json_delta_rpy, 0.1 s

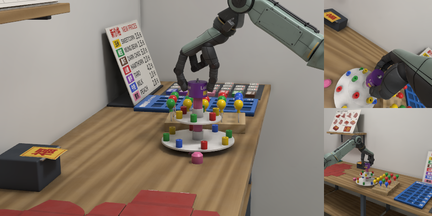R 651 -99 1027, -1 -1 -100, 99 -13 -1, 51, tips 19 21 149, 31 91 150, 8 91 150, -14 52 67. Base. Camera 317 1330 1324, 28 -93 -24, -96 -29 -2

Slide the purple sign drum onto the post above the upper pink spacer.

{"arm": {"position": {"x": 0.1, "y": 0.0, "z": 5.7}, "grip": 0.51, "thumb": {"thumb_x": 0.0, "thumb_y": -2.3, "thumb_z": 0.0}, "index": {"index_x": 0.0, "index_y": 2.4, "index_z": 0.0}, "middle": {"middle_x": 0.0, "middle_y": 2.3, "middle_z": 0.0}, "ring": {"ring_x": 0.0, "ring_y": -1.4, "ring_z": 3.1}}}
